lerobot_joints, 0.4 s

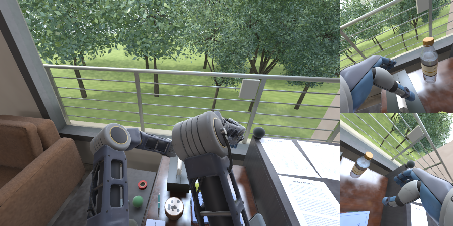R joints -36 43 -54 101 53 22 -18, 783 -174 359, -1 0 -100, 90 -43 -1, 52, tips 13 7 105, 18 72 105, 3 72 105, -10 73 102. L joints 29 66 50 95 42 -23 -47, 851 32 238, 17 -45 -88, -98 -20 -9, 81, tips 13 10 103, 18 -89 104, 3 -89 105, -11 -90 102. Torso joints 466. Camera 151 16 921, 85 15 -51, 17 -99 0
{"right_j1.pos": -36.1, "right_j2.pos": 43.0, "right_j3.pos": -53.7, "right_j4.pos": 100.7, "right_j5.pos": 53.2, "right_j6.pos": 21.9, "right_j7.pos": -18.0, "right_grip.pos": 65, "right_thumb_x.pos": 12.6, "right_thumb_y.pos": 7.3, "right_thumb_z.pos": 104.7, "right_index_x.pos": 17.7, "right_index_y.pos": 71.9, "right_index_z.pos": 105.1, "right_middle_x.pos": 3.4, "right_middle_y.pos": 71.9, "right_middle_z.pos": 105.2, "right_ring_x.pos": -10.5, "right_ring_y.pos": 72.5, "right_ring_z.pos": 102.2, "left_j1.pos": 29.0, "left_j2.pos": 65.6, "left_j3.pos": 49.9, "left_j4.pos": 94.9, "left_j5.pos": 41.5, "left_j6.pos": -22.7, "left_j7.pos": -47.4, "left_grip.pos": 100, "left_thumb_x.pos": 12.6, "left_thumb_y.pos": 10.3, "left_thumb_z.pos": 103.3, "left_index_x.pos": 17.7, "left_index_y.pos": -89.0, "left_index_z.pos": 104.3, "left_middle_x.pos": 3.4, "left_middle_y.pos": -89.5, "left_middle_z.pos": 105.3, "left_ring_x.pos": -10.6, "left_ring_y.pos": -90.1, "left_ring_z.pos": 102.1, "t1.pos": 466.4}

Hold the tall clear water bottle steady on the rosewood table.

{"right_j1.pos": -39.0, "right_j2.pos": 60.5, "right_j3.pos": -64.1, "right_j4.pos": 82.4, "right_j5.pos": 50.3, "right_j6.pos": 35.1, "right_j7.pos": 7.6, "right_grip.pos": 65, "right_thumb_x.pos": 12.7, "right_thumb_y.pos": 6.9, "right_thumb_z.pos": 104.7, "right_index_x.pos": 17.6, "right_index_y.pos": 72.0, "right_index_z.pos": 105.1, "right_middle_x.pos": 3.4, "right_middle_y.pos": 71.7, "right_middle_z.pos": 105.2, "right_ring_x.pos": -10.5, "right_ring_y.pos": 72.3, "right_ring_z.pos": 102.2, "left_j1.pos": 32.5, "left_j2.pos": 85.9, "left_j3.pos": 63.8, "left_j4.pos": 86.2, "left_j5.pos": 25.0, "left_j6.pos": -24.1, "left_j7.pos": -40.2, "left_grip.pos": 100, "left_thumb_x.pos": 12.6, "left_thumb_y.pos": 10.3, "left_thumb_z.pos": 103.3, "left_index_x.pos": 17.8, "left_index_y.pos": -89.0, "left_index_z.pos": 104.3, "left_middle_x.pos": 3.4, "left_middle_y.pos": -89.5, "left_middle_z.pos": 105.3, "left_ring_x.pos": -10.6, "left_ring_y.pos": -90.1, "left_ring_z.pos": 102.1, "t1.pos": 468.3}
